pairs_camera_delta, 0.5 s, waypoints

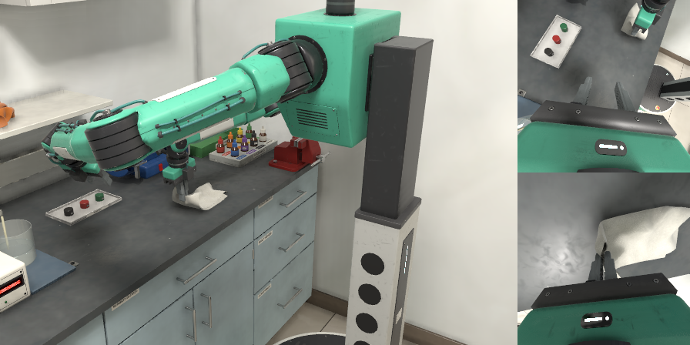R -246 78 1792, 6 87 49, 53 -44 72, 5. L -440 21 1506, 18 46 87, 96 13 -27, 45. Base. Camera 832, 1 -92 -39

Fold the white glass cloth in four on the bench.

R: position x=-15 y=+30 z=-14 rotation rx=-1.7 ry=-0.5 rz=+1.0 grip=+2 | L: position x=+0 y=+0 z=+0 | base forward=+0 left=+0 turn_left=+0.0
